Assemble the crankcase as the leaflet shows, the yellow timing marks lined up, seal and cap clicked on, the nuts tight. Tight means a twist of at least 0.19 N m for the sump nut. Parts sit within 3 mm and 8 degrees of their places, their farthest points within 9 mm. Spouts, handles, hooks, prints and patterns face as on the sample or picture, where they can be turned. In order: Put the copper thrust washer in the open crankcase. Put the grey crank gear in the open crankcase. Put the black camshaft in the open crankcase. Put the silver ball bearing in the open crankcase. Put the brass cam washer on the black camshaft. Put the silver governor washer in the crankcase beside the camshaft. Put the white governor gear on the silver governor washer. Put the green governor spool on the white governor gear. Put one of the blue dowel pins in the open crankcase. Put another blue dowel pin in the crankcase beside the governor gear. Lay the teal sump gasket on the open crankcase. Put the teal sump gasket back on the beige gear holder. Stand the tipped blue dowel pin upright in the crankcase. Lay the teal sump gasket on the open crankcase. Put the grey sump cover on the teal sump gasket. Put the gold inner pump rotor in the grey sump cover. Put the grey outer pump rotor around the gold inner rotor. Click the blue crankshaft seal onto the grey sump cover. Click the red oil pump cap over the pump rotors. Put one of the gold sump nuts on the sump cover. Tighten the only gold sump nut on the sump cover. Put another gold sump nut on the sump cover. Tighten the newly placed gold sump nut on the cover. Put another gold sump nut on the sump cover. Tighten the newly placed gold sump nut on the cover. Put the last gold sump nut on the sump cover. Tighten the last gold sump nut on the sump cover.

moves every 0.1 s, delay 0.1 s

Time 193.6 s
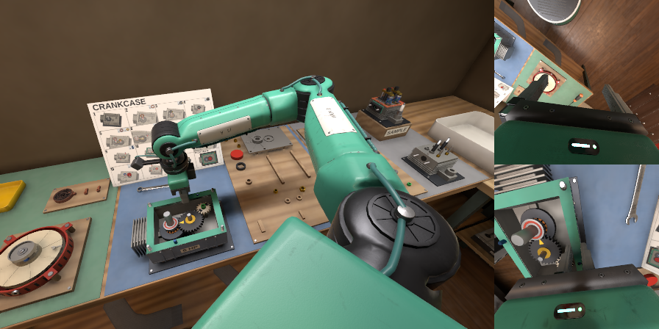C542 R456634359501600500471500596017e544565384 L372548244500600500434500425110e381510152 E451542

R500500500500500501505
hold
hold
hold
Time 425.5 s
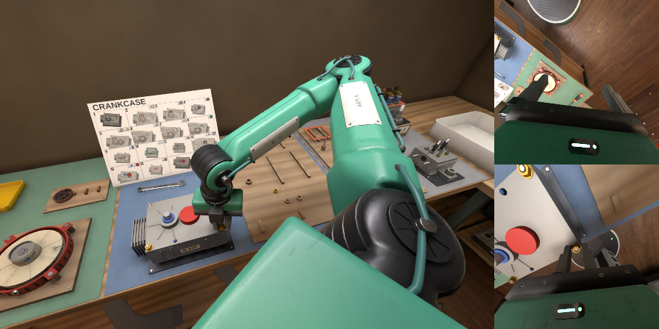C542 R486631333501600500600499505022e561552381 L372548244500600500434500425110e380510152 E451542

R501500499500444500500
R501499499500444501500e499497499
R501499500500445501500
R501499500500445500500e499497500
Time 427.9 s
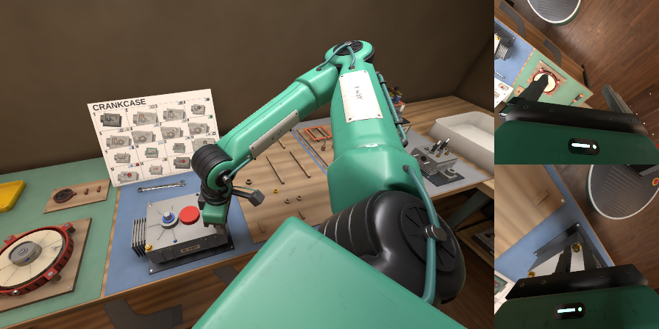C542 R486631333500600500487500401022e560546381 L372548244500600500434500425110e380510152 E451542

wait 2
R501499500501500500478
hold
R500499499500500500500
hold
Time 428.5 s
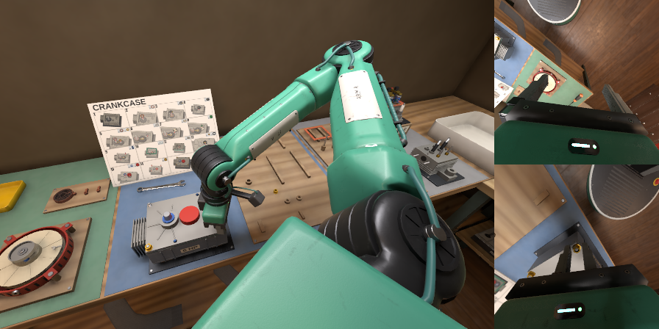C542 R486631333500600501488501401022e559546381 L372548244500600500434500425110e380510152 E451542

hold
hold
hold
hold
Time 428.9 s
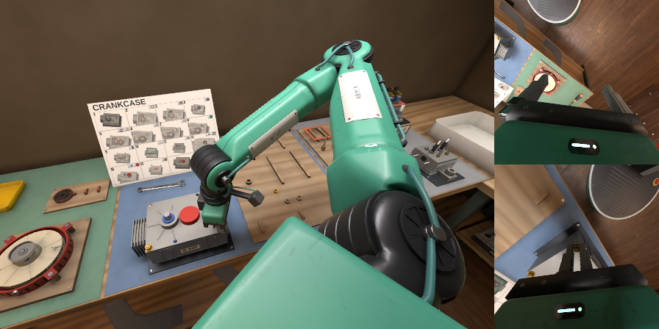C542 R486631333500600500487500401012e559546380 L372548244500600500434500425110e380510152 E451542

R501500499500512500500
R501500499500533500500
R501500499500549500500e501503501
R501500499500555500500
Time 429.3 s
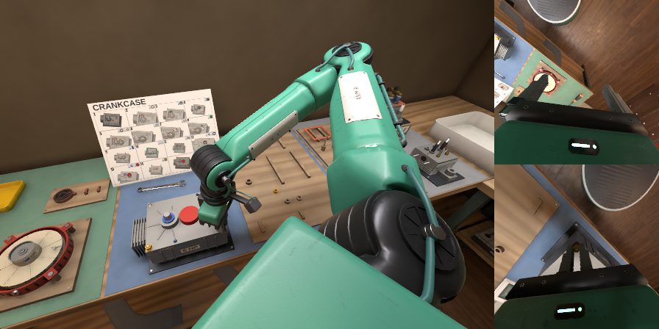C542 R486631333501600500449501414012e559547381 L372548244500600500434500425110e381510152 E451542

R501500499500556500500e498502500
R501500499500556500500
R501500499500555500500
R501500499500556500500e499502500
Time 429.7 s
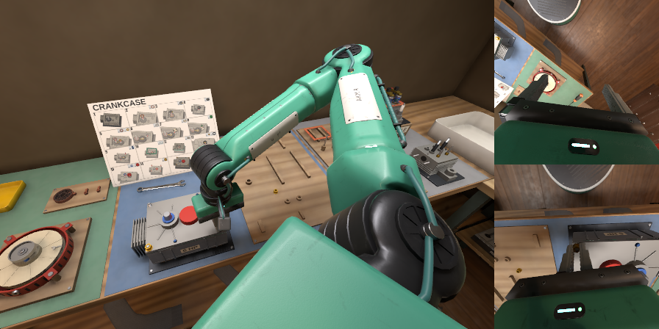C542 R486631333501600500403501477012e560548381 L372548244500600500434500425110e381510152 E451542

R501500499500556500500
R501500499500556500500
R501500499501555500500e498502501
R501500499501555500500
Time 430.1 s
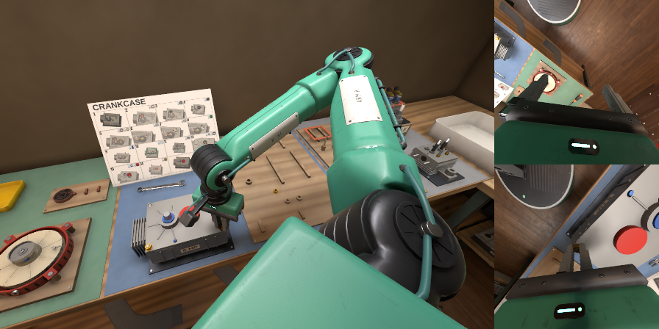C542 R486631333501600500411501546012e560549381 L372548244500600500434500425110e381510152 E451542

R501500499500556500500
R501500499500556500500e499502500
R501500499500556500500
R501500499500555500500
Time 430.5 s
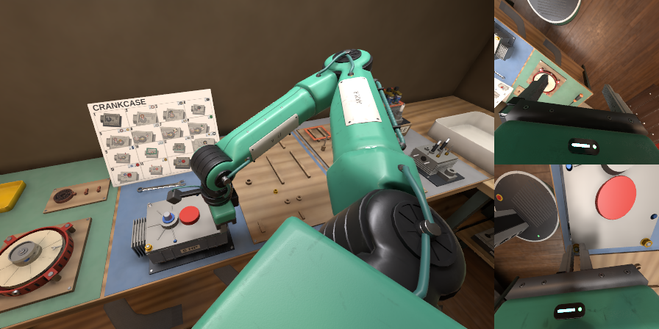C542 R486631333501600500481500598012e560550381 L372548244500600500434500425110e380510152 E451542

R500500499500556500500e500502501
R500500499501556500500
R501500499501556500500
R501500499500555500500e500503500
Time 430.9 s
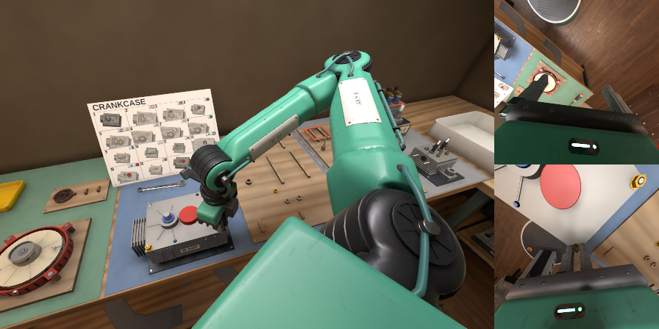C542 R486631333501600500549499587012e560551381 L372548244500600500434500425110e380510152 E451542

R501500499500555501500
R501500499500556500500e499501500
R501500499500556500500
R501500499500556500500
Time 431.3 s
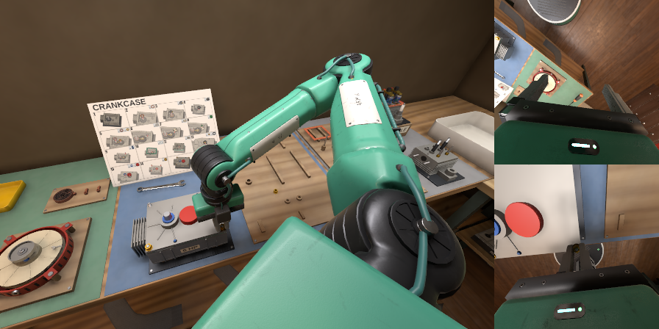C542 R486631333500600500599500516012e561552381 L372548244500600500434500425110e381510152 E451542

R501500499500556500500e499504500
R501500499500555500500
R501500499500544500500
R501500499500523500500
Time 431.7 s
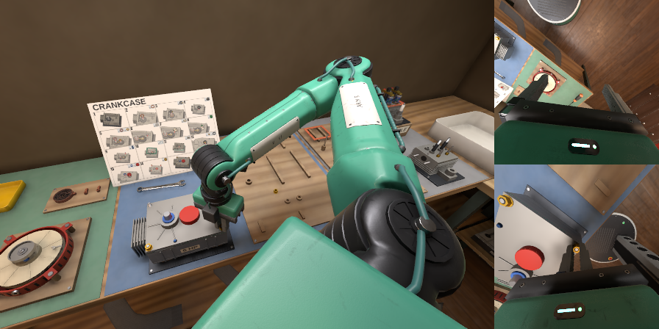C542 R486631333500600500583500444012e562554381 L372548244500600500434500425110e381510152 E451542

Re497497500
hold
hold
hold
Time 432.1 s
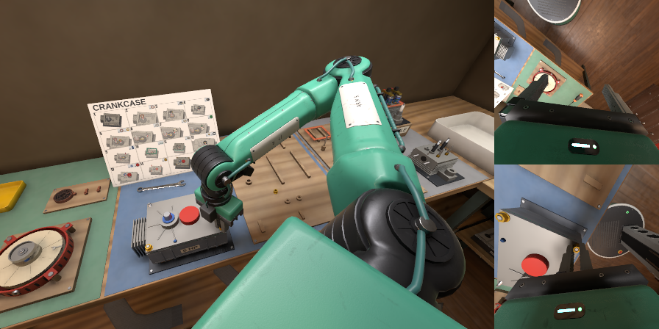C542 R486632333500600500579500439012e562553381 L372548244500600500434500425110e381510152 E451542

R501500499500499500510
hold
hold
hold
R500499500500488500500
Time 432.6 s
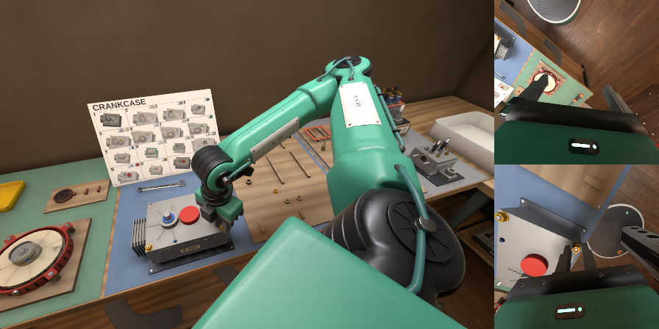C542 R486632333500600500580500440022e561553381 L372548244500600500434500425110e380510152 E451542

R500499500500467500500
R501499500500451500500e499498500
R501499499500445500500
R501499499500444500500e497496500
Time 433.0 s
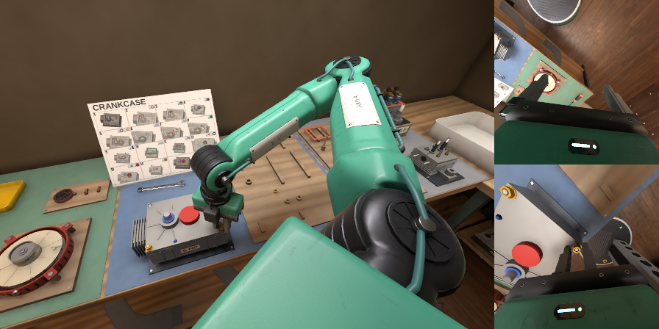C542 R486632333501600500599499486022e561553381 L372548244500600500434500425110e380510152 E451542

R501499499500444500500
R501499500500444500500e499497500
R501500499500444500500
R500500499500444500500e497496501
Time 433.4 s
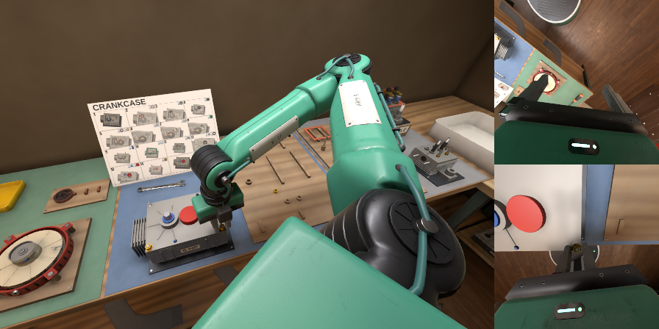C542 R486631333501600500585499553022e561552381 L372548244500600500434500425110e381510152 E451542

R500499499500444500500
R501499500500445500500e499496500
R501500500500445500500
R501499500500444500500e499495500
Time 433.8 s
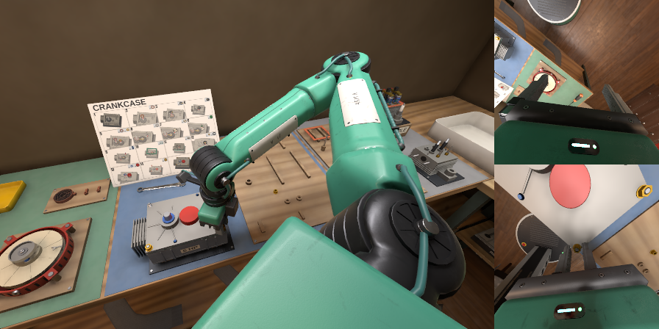C542 R486632333501600501510499599022e560550381 L372548244500600500434500425110e381510152 E451542

R501499499499444500500
R501499499499444500500
R501500499500444500500e498496500
R501499500500444500500
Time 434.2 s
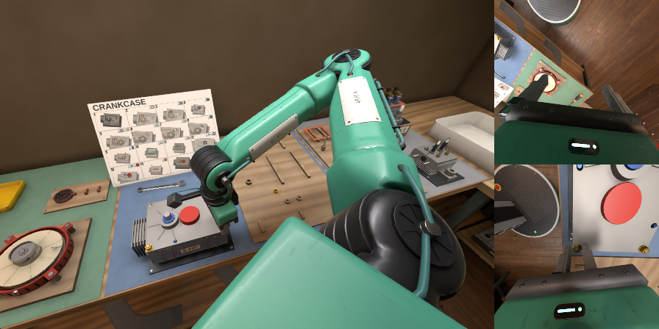C542 R486632333501600500435500576022e560549381 L372548244500600500434500425110e380510152 E451542

R500499499500445500500
R500499499500444500500e500498501
R501500499500444500500
R501499500500445500500e497496499
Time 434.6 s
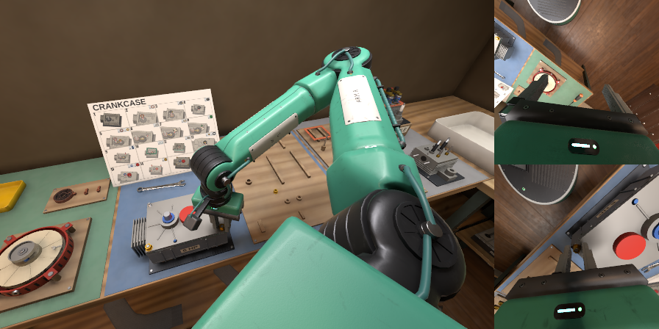C542 R486631333500600500401500516022e560548381 L372548244500600500434500425110e381510152 E451542

R501499500500444500500
R500499500500444500500e498495500
R501500499500445500500
R501500499500445500500
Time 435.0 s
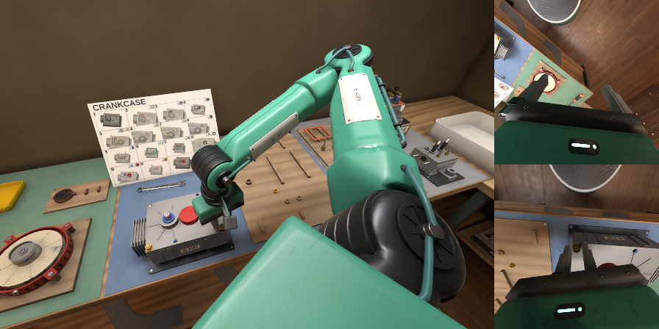C542 R486632333500600500426500432022e559547381 L372548244500600500434500425110e380510152 E451542

R501500499500444499500e497496501
R501499500500456499500
R500499500500477500500
R501499499
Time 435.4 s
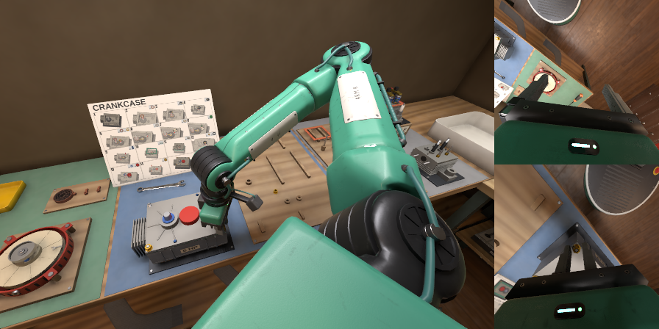C542 R486632333501600500486500401022e559546381 L372548244500600500434500425110e380510152 E451542

R501499499
hold
R500499500500500500478
hold
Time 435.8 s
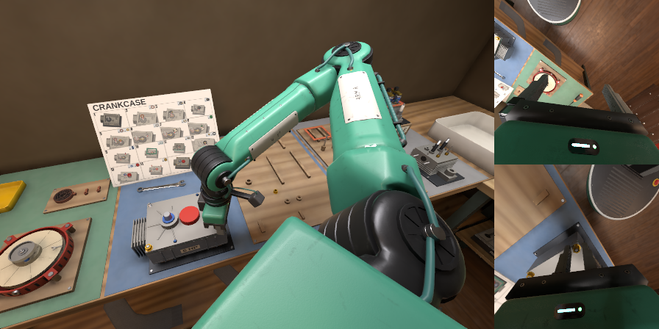C542 R486632333500600500488500401022e559546381 L372548244500600500434500425110e380510152 E451542

hold
R501500499
R501500499500512500500
R501500499500534500500e499500500
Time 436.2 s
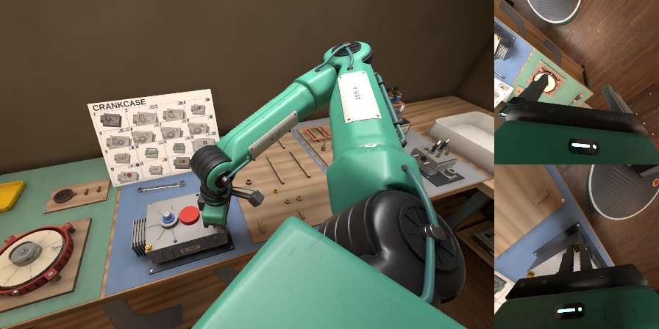C542 R486632333501600500487500401012e559546381 L372548244500600500434500425110e380510152 E451542

R501500499500550500500
R501500499500555500500
R501500499500555500500e498503500
R501500499500556500500
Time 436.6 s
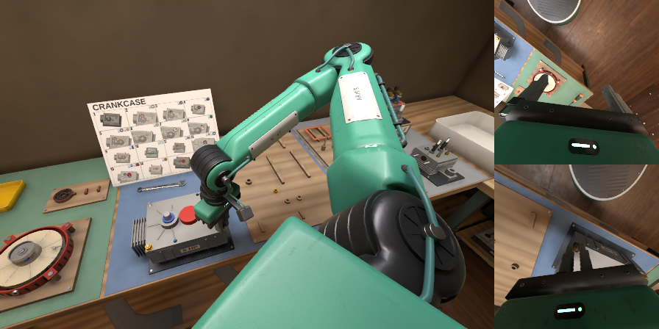C542 R486631333501600500426500433012e560547381 L372548244500600500434500425110e381510152 E451542

R501500499500556500500
R501500499501556500500e499502501
R501500499501556500500
R501500499500556500500e499501500
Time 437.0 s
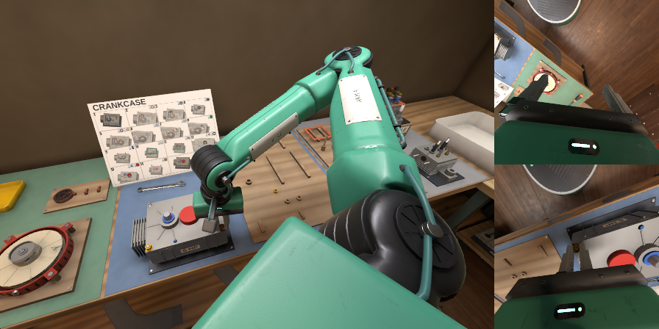C542 R486632333501600500400501507012e560548381 L372548244500600500434500425110e380510152 E451542

R501500499500556500500
R501500499500555500500
R501500499500555501500e499503499
R501500499500555500500
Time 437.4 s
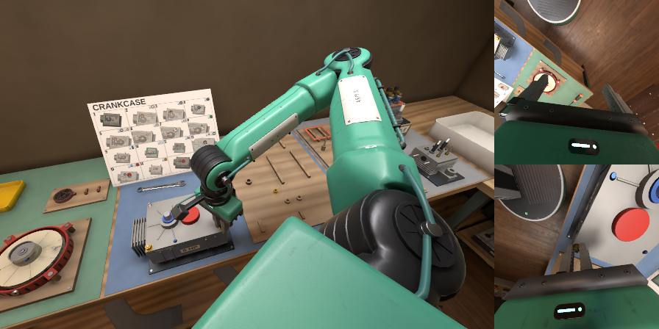C542 R486632333501600500435500576012e560549381 L372548244500600500434500425110e381510152 E451542

R501500499500556500500
R501500499500556500500e499503500
R501500499501556500500
R501500499501556500500
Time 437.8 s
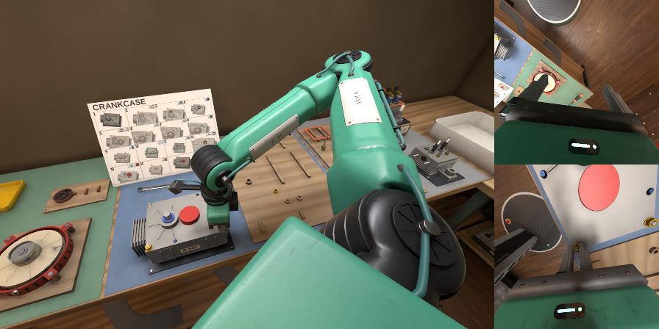C542 R486632333501600500510500599012e561550381 L372548244500600500434500425110e381510152 E451542

R501500499500556500500e499503500
R501500499500556500500
R501500499500556500500
R501500499501556500500e499503501
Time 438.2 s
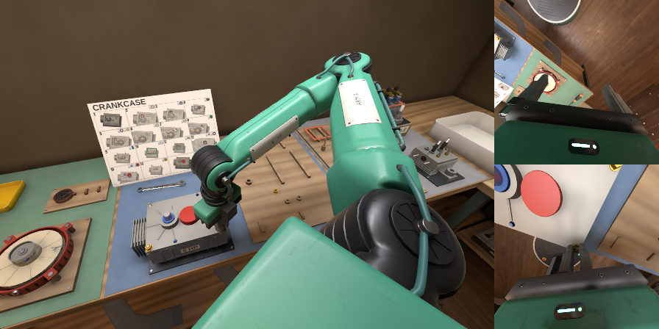C542 R486632333501600500579500561012e561552381 L372548244500600500434500425110e381510152 E451542

R501500499501555500500
R501500499500556500500e499502500
R501500499500556500500
R501500499500556500500e498502500
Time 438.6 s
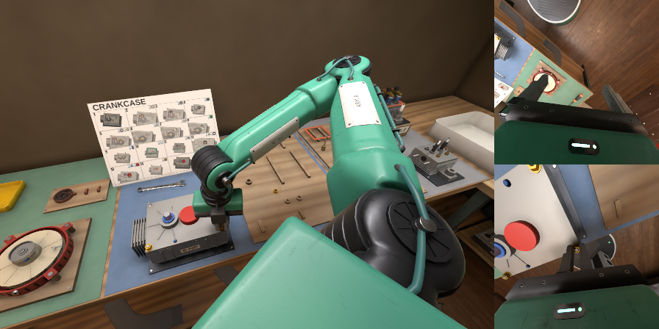C542 R486632333500600500599500485012e561553381 L372548244500600500434500425110e381510152 E451542

R501500499500544500500
R501500499500522500500
hold
hold
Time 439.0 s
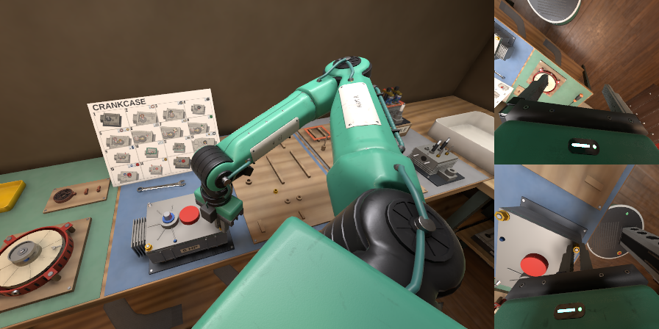C542 R486632333500600500580500440012e561554381 L372548244500600500434500425110e381510152 E451542

R501500499500500500510
hold
hold
hold
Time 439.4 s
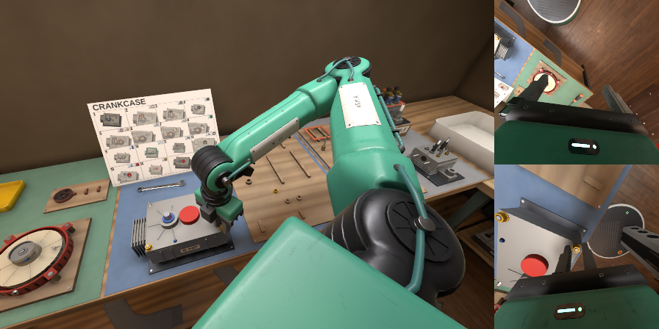C542 R486632333501600500580500440022e561554381 L372548244500600500434500425110e381510152 E451542

R500499500500496500500
R500499500500478500500
R501499500500457500500e499497500
R501499499500447500500
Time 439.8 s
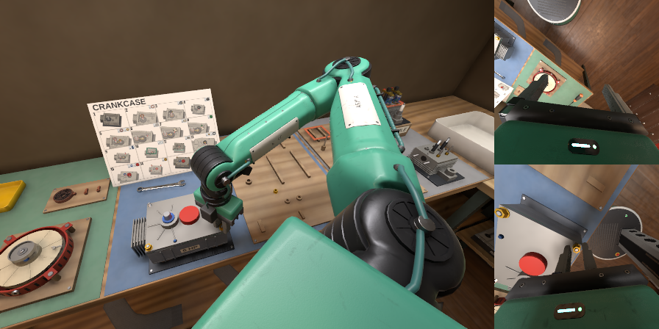C542 R486632333501600500591499458022e561553381 L372548244500600500434500425110e381510152 E451542

R501499499500445500500e497495500
R501500499500444500500
R500499500500444500500
R501499499500444500500e498497500
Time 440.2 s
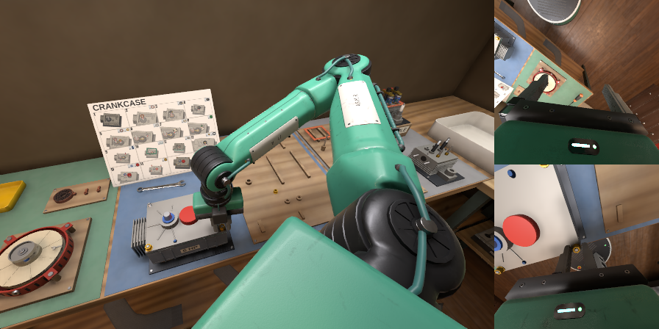C542 R486632333501600500593499536022e561553381 L372548244500600500434500425110e380510152 E451542

R501499499500445500500
R501499499500444500500e498495500
R501500500500444500500
R500499500500445500500
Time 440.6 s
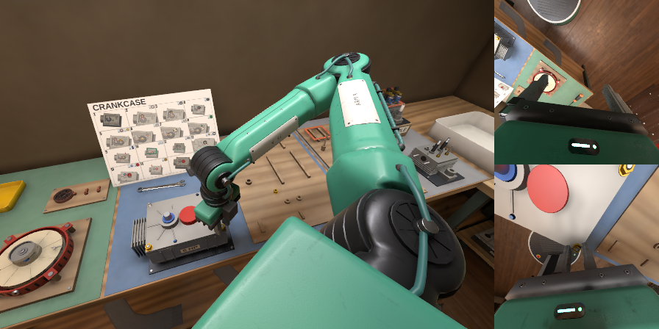C542 R486632333501600501548499588022e560551381 L372548244500600500434500425110e380510152 E451542

R500499500499445500500e499496500
R501499500499445500500
R501500499500444500500
R501500499500444500500e498498500
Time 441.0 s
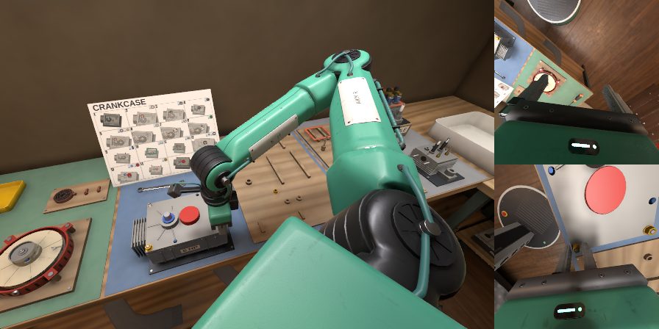C542 R486632333501600500461500592022e560550381 L372548244500600500434500425110e380510152 E451542

R501499499500444500500
R501499499500444500500e498495500
R501499499500444500500
R500499500500445500500e498495500
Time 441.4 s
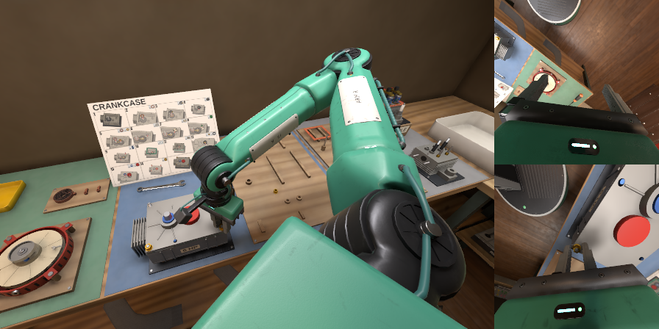C542 R486632333501600501406500535022e560549381 L372548244500600500434500425110e380510152 E451542

R501500500500445500500
R501499499500444500500e499496500
R501499499500444500500
R500499499500444500500
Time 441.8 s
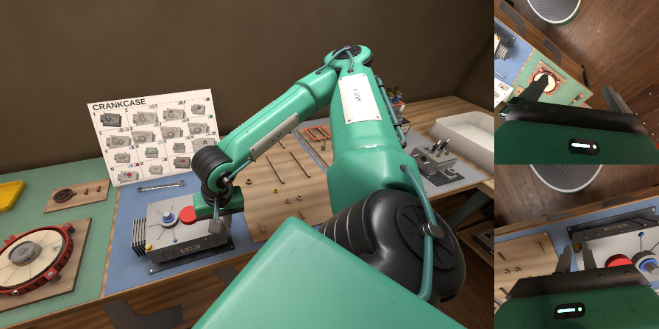C542 R486632333500600500410500457022e560547381 L372548244500600500434500425110e381510152 E451542

R500500499500445499500e496496501
R501500500500444499500e499501501
R501499500500447500500
R501499499500467500500
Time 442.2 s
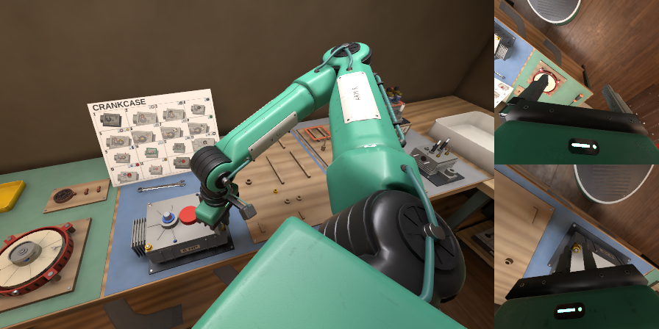C542 R486632333501600500468501405022e560548381 L372548244500600500434500425110e381510152 E451542

R501499499500488500500
R501500499500498500500
hold
R500499500500500500478
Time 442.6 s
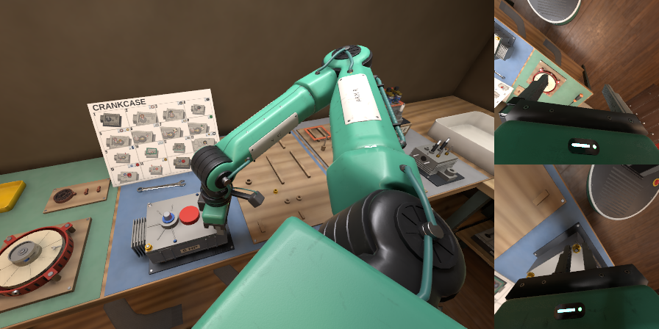C542 R486632333501600500488500401022e560548381 L372548244500600500434500425110e380510152 E451542

hold
hold
R501499499
R501499499500504500500
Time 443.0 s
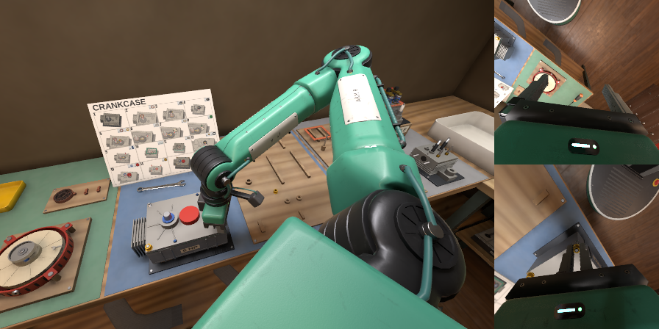C542 R486632333501600500488500401012e559548381 L372548244500600500434500425110e380510152 E451542

R501499499500522500500
R501499499500541500500
R501499499500551500500
R501499499501554500500
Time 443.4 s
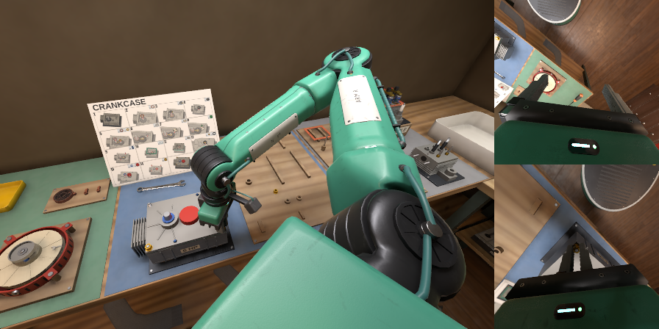C542 R486632333501600500451500413012e560550381 L372548244500600500434500425110e381510152 E451542

R501499499501555500500e500503501
R501499499500554500500
R501499499500554500500e499500500
R501499499500554500500
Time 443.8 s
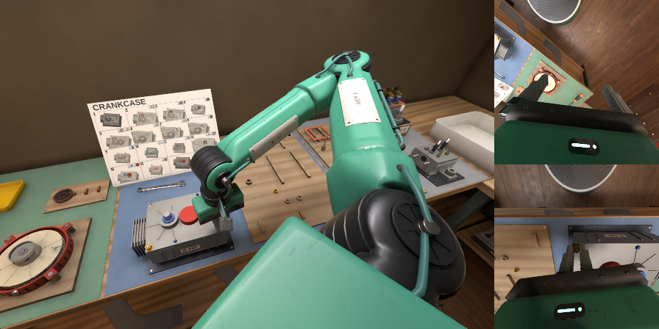C542 R486632333501600500404501473012e560551381 L372548244500600500434500425110e381510152 E451542

R501499499500554500500
R501499499501554500500e500503501
R501499499501554500500
R501499499501554500500e499500501
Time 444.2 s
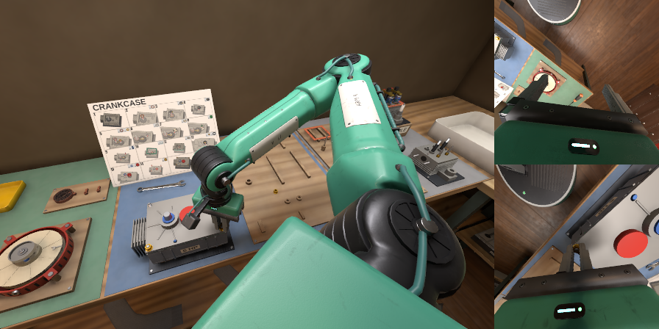C542 R486632333501600500413501549012e561552381 L372548244500600500434500425110e381510152 E451542

R501499499500555500500
R501499499500554500500
R501499499500554500500e500502500
R501499499501554500500
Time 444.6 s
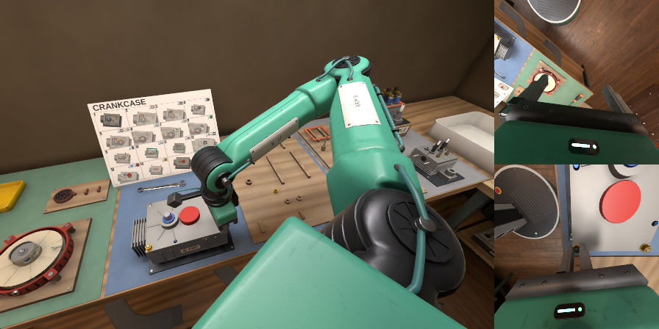C542 R486632333501600500473500596012e561554381 L372548244500600500434500425110e381510152 E451542

R501499499501554500500
R501499499500550500500e499501500
R501499499500533500500
R501499499500514500500
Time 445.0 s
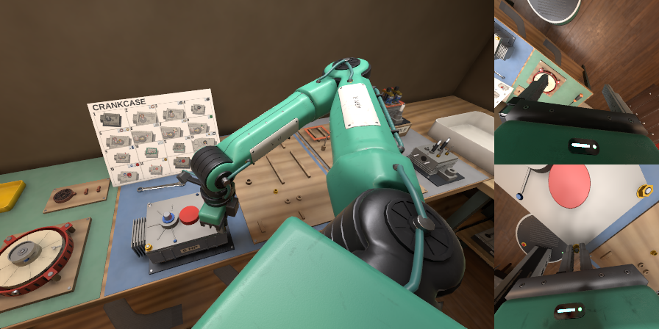C542 R486632333501600500543500590012e561554381 L372548244500600500434500425110e381510152 E451542

hold
hold
R501499499500501500516
hold
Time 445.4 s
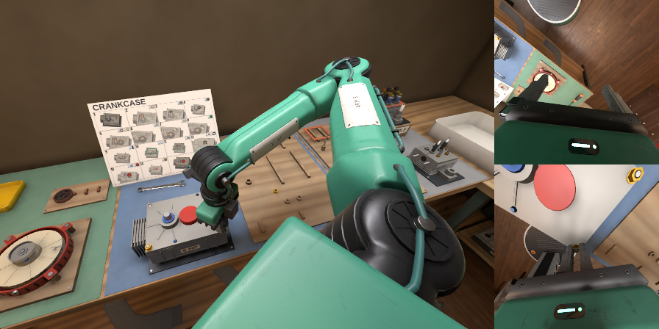C542 R486632333501600500547499588012e561554381 L372548244500600500434500425110e381510152 E451542

hold
R500500500
hold
hold
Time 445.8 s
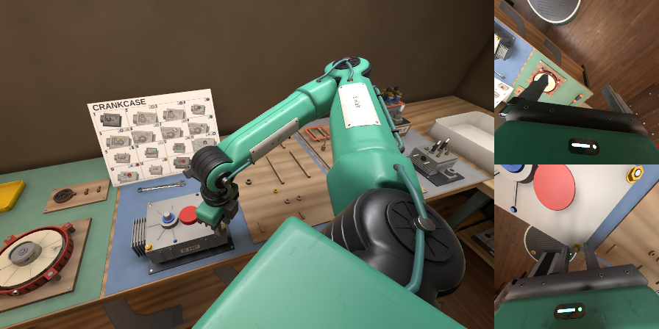C542 R486632333501600500548499588028e561554381 L372548244500600500434500425110e380510152 E451542

hold
R503491502500498500500
R506484505500496500500
R511483510500493501500
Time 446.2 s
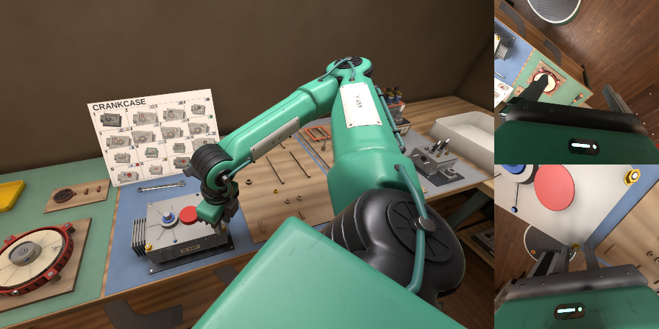C542 R486630334501600500546500589028e562554381 L372548244500600500434500425110e381510152 E451542

R515486515500489501500
R521494522500485500500
R525503528501482500500
R527510530500481500500
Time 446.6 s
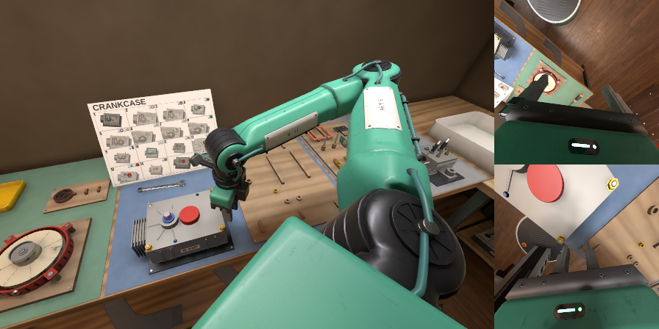C542 R495627343500600500527500596028e580556375 L372548244500600500434500425110e380510152 E451542

R527513530500481500500
R527514529501481500500
R527515529501481500500
R526515529500481500500
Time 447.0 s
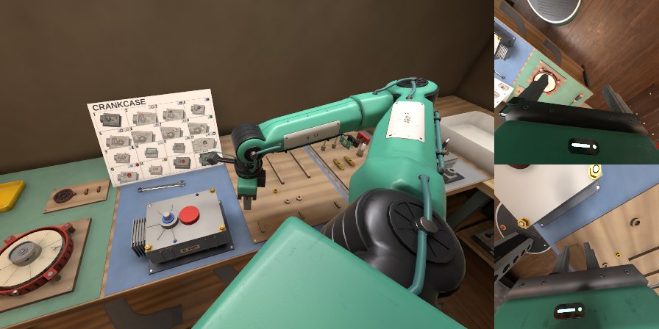C542 R504632354500600500503500600028e593561368 L372548244500600500434500425110e380510152 E451542

R526515529500481500500
R526515529501480500500
R526515529501480500500
R527515529501481499500
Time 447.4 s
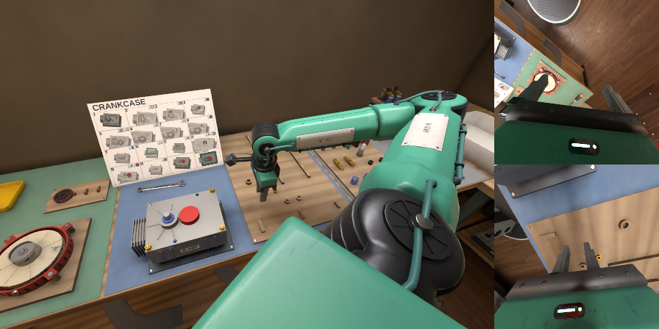C542 R515639367500600500475500597028e605564360 L372548244500600500434500425110e380510152 E451542

R526515529500481499500e514507485
R524514527500482500500
R521512524501484500500
R516508516501488500500
